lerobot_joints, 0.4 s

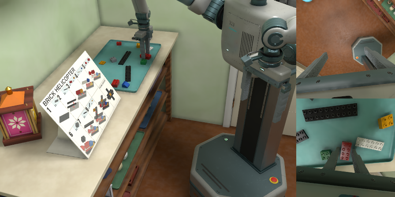R joints 127 30 124 123 83 30 -78, 262 -615 827, 0 0 -100, -87 -49 0, 42. L joints -6 127 20 132 125 -74 46, 381 357 1106, 0 0 -100, 0 -100 0, 128. Torso joints 663. Base. Camera 1078 884 1757, -38 -71 -60, -86 51 -5
{"right_j1.pos": 126.8, "right_j2.pos": 30.3, "right_j3.pos": 124.3, "right_j4.pos": 122.8, "right_j5.pos": 83.4, "right_j6.pos": 29.7, "right_j7.pos": -78.1, "right_grip.pos": 33, "left_j1.pos": -6.4, "left_j2.pos": 126.7, "left_j3.pos": 20.3, "left_j4.pos": 132.3, "left_j5.pos": 125.3, "left_j6.pos": -74.1, "left_j7.pos": 46.1, "left_grip.pos": 100, "t1.pos": 663.5, "forward.pos": 0.0, "left.pos": 0.0, "turn_left.pos": 0.0}

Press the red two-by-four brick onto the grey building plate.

{"right_j1.pos": 126.6, "right_j2.pos": 30.5, "right_j3.pos": 124.4, "right_j4.pos": 122.7, "right_j5.pos": 83.6, "right_j6.pos": 29.7, "right_j7.pos": -77.7, "right_grip.pos": 1, "left_j1.pos": -6.4, "left_j2.pos": 126.7, "left_j3.pos": 20.3, "left_j4.pos": 132.3, "left_j5.pos": 125.3, "left_j6.pos": -74.1, "left_j7.pos": 46.1, "left_grip.pos": 100, "t1.pos": 663.5, "forward.pos": 0.1, "left.pos": 0.0, "turn_left.pos": 0.0}
